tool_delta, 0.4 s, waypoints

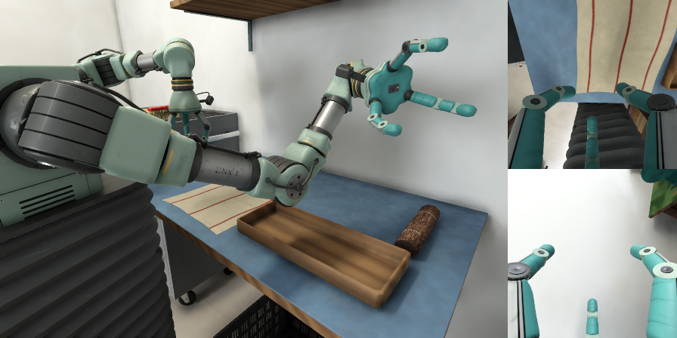R 262 38 409, 18 8 -98, 17 98 11, 123, tips 0 -70 147, 60 35 147, -60 35 147. L -198 188 782, 0 100 0, 97 0 -23, 66, tips 0 48 147, 32 -19 147, -32 -19 147. Base. Camera 368, -1 33 94, 100 3 0

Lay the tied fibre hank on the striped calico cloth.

R464472442586484530501t500500500i501500500m499500500 L499482515500500481476t500486498i487507497m513507497 B500500500
